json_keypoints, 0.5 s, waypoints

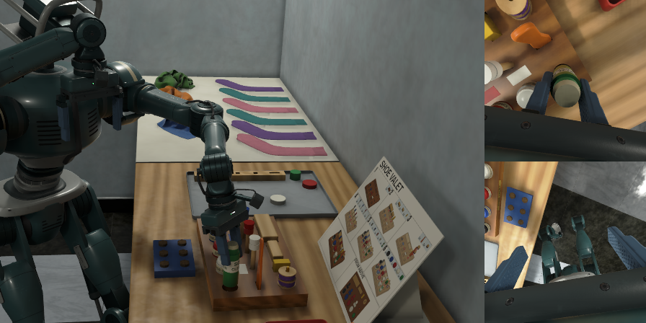R 397 -117 399, 0 0 -100, -10 -100 0, 110. L 641 75 120, 24 4 -97, 13 -99 -1, 35. Base. Camera 1449 -822 859, -61 69 -39, 73 68 5
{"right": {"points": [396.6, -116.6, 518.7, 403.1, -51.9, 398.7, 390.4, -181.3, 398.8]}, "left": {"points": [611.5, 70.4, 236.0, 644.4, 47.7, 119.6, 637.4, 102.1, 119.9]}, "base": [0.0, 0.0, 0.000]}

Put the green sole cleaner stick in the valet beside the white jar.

{"right": {"points": [396.5, -116.7, 518.8, 402.9, -52.1, 398.8, 390.3, -181.5, 398.8]}, "left": {"points": [610.9, 71.1, 227.9, 641.7, 65.5, 111.6, 639.1, 85.7, 111.7]}, "base": [0.2, -0.2, 0.000]}
